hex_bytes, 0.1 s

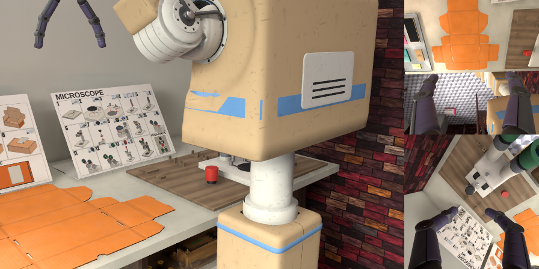R 84 43 1295, 0 97 26, -5 25 -97, 51, tips 0 -34 146, 0 34 146. L -289 14 905, 0 100 0, 72 0 70, 126, tips 0 75 146, 0 -74 147. Base. Camera 452, 0 24 97, 100 -1 0

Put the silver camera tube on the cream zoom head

8117E98207E47F47539BD8008178008007E27FF8027FB802800800800000800800800800800800800800800
